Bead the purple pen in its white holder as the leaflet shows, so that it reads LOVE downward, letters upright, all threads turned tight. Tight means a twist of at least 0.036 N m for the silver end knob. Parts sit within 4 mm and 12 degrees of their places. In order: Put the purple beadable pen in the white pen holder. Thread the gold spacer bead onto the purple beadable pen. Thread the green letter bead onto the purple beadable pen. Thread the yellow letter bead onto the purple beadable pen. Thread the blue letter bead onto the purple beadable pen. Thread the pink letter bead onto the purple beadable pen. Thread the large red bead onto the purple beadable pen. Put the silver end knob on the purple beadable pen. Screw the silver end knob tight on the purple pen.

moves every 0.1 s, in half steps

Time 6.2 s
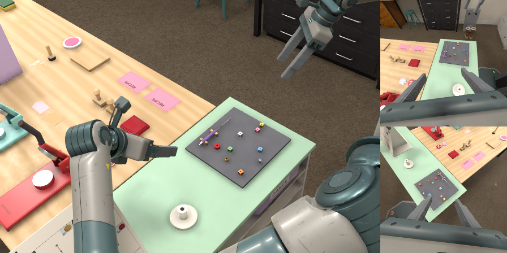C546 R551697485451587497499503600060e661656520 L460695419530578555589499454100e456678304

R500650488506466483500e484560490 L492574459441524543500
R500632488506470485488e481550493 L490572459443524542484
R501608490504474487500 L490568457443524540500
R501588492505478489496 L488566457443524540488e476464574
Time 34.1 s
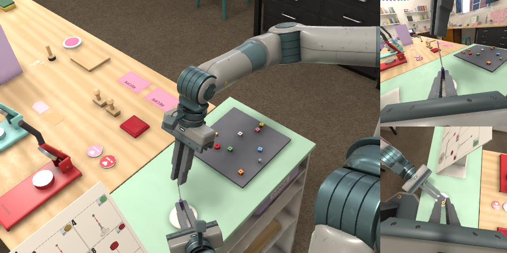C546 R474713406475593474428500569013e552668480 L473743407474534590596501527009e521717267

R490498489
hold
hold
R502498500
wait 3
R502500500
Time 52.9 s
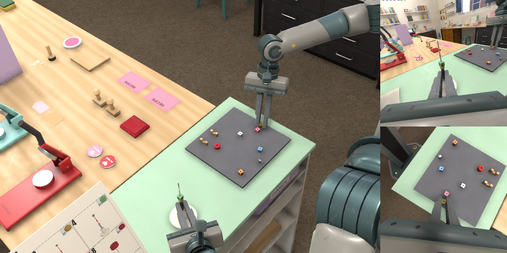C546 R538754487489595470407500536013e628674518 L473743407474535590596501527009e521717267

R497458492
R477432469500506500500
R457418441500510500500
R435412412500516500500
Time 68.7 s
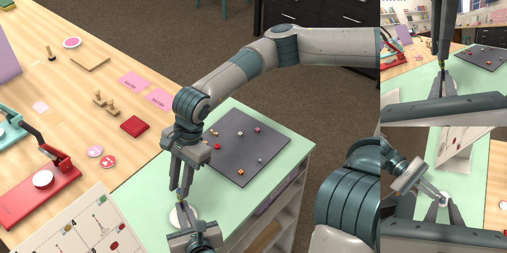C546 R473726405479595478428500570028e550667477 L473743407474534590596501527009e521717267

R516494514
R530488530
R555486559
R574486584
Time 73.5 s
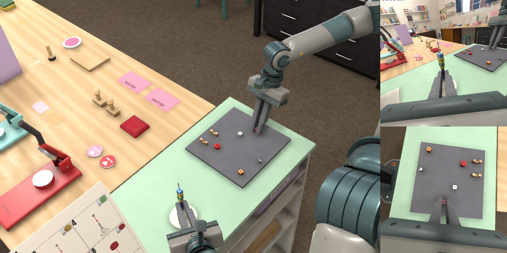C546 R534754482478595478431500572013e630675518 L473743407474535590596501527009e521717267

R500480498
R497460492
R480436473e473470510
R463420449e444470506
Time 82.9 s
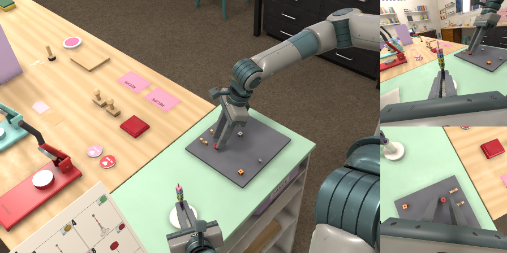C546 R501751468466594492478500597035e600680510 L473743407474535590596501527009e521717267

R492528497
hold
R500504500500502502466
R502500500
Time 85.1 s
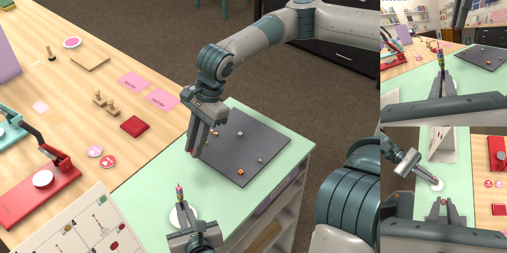C546 R482712425473594478436500577019e566660497 L473743407474534590596501527009e521717267

R451486378498478500500
R458502399498484500500
R465508420500488502500
R474508445500492502500
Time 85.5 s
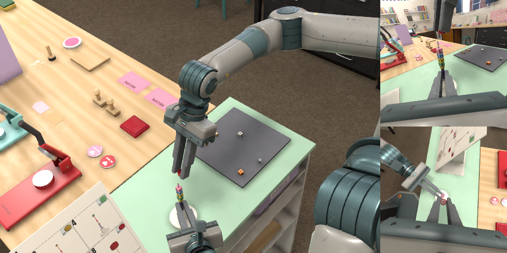C546 R475712408475594475429500570019e553659485 L473743407474534590596501527009e521717267

R483508464
R491506481
hold
hold
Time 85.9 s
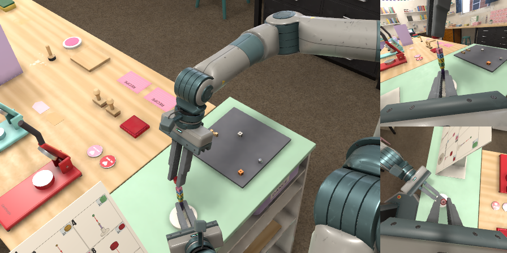C546 R473713405475593475428500570019e550660481 L473743407474534590596501527009e521717267

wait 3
R502500500
R502504500
R502506500
R504506499
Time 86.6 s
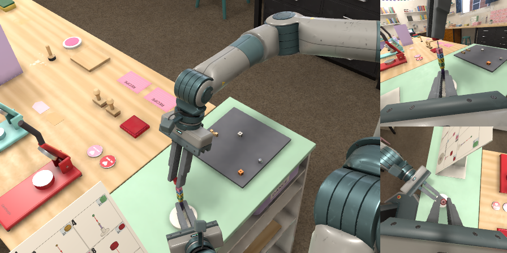C546 R473714405475594475428500570019e550660481 L473743407474534590596501527009e521717267

R504506499
R504508499
R502510500
R502512500
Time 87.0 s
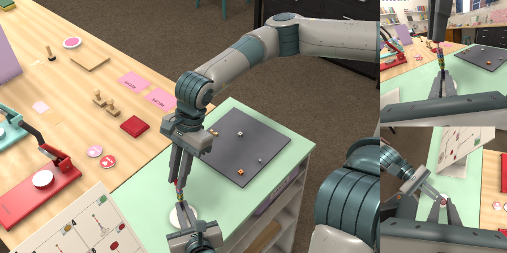C546 R473716405475594475428500570019e550661481 L473743407474534590596501527009e521717267

R502512500
R502512500
R502512500
R502510502
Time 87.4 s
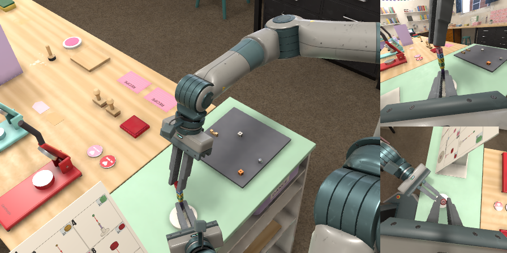C546 R473718405475594475428500570019e551662480 L473743407474534590596501527009e521717267

R502508502
R502506500
hold
hold
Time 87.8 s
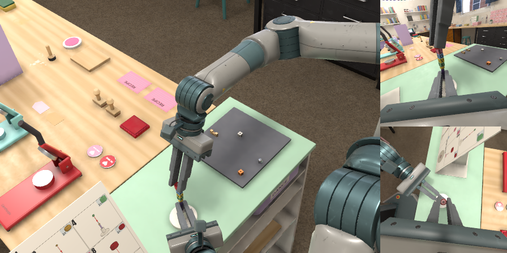C546 R473719405475593475428500570019e551663480 L473743407474534590596501527009e521717267

hold
R504500499500500500513
hold
hold
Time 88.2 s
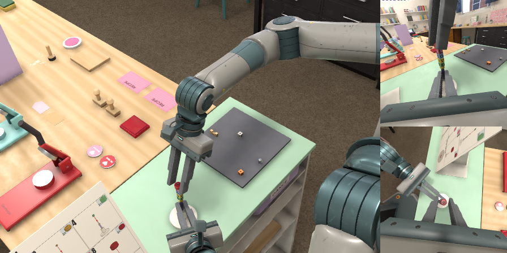C546 R473720405475594475428500570032e551663480 L473743407474534590596501527009e521717267

R502498502
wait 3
R516492514
R533488532500498500500
R558486554502490500500
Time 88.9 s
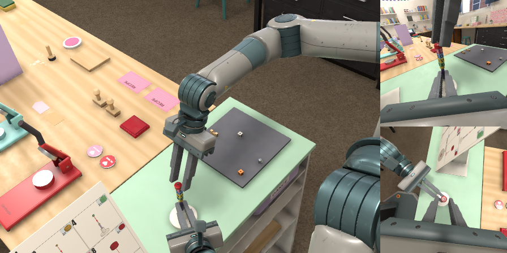C546 R475719408475594475428500569032e552663482 L473743407474534590596501527009e521717267

R581492571506478499500
R596506577512460498500
R604522576520442497497
R605534574523428495500
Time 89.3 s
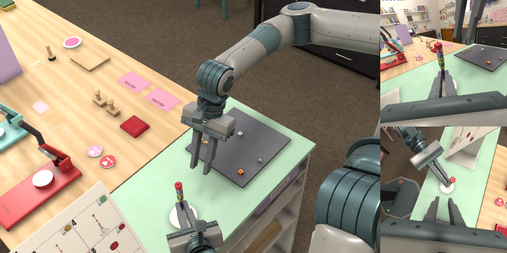C546 R490720420481595477414495551029e562662494 L473743407474535590596501527009e521717267

R607540572525422494500
R607542574525420494500
R610544577525420494500
R612550579525420494500e553482545
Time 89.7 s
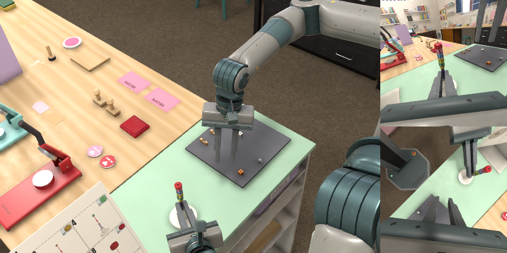C546 R507727431492598485401493508029e571659501 L473743407474534590596501527009e521717267

R612556581525422494500
R610564579523428495500
R603566574520438495500
R588564564516452496500
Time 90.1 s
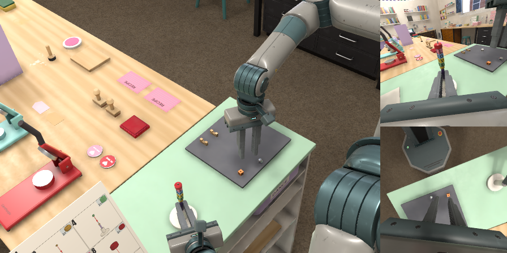C546 R524737444498600495405497469029e581658508 L473743407474534590596501527009e521717267

R570556551512464496500
R549542535508476499500
R534528524506484499500
R520516513
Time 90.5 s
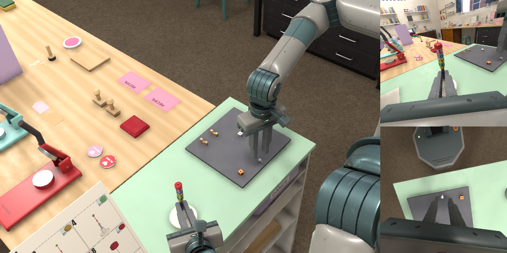C546 R532744450499600500410499456029e588661512 L473743407474535590596501527009e521717267

hold
hold
hold
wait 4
R502514500
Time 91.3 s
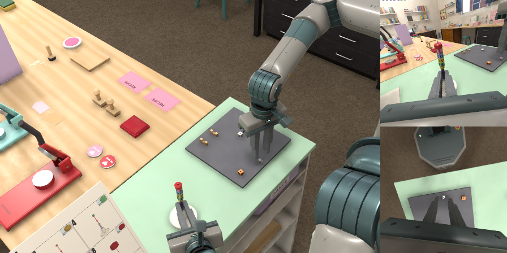C546 R533745450500600500411500455029e588661512 L473743407474535590596501527009e521717267

R502530500
R504546499
R502548500
R502540500
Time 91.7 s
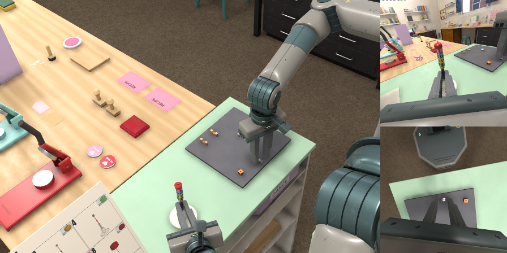C546 R533752450500600500411500455029e589665511 L473743407474535590596501527009e521717267

R502528498
R502516500
R502508500500500500471
hold
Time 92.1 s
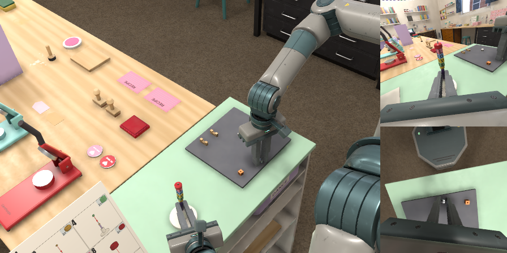C546 R533755450500600500411500455013e589667510 L473743407474534590596501527009e521717267

hold
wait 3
R502478498
R495454495500494500500
R475426479500478500500
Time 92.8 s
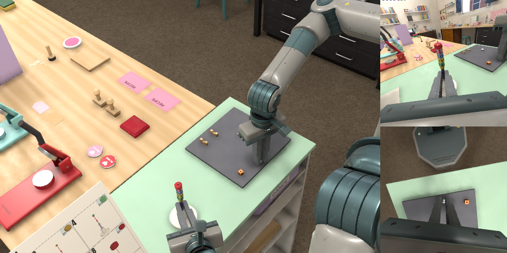C546 R533753450500600500411500454013e588666511 L473743407474535590596501527009e521717267

R450408463500460500500
R425394442500440500500
R410388432500428500500
R401386425500420500500
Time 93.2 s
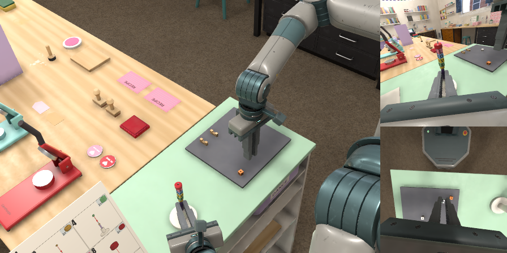C546 R522737443500600500427500432013e576655506 L473743407474534590596501527009e521717267

R398386421500418500500
R396388420500416500500
R393392416500418502500
R387406411500422502500
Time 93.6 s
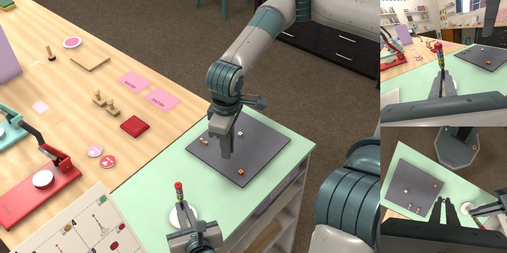C546 R505719430500600500465500406013e559642494 L473743407474534590596501527009e521717267

R382422408500430502500
R384446407500442502500
R391464412500454502500
R409480424500464502500
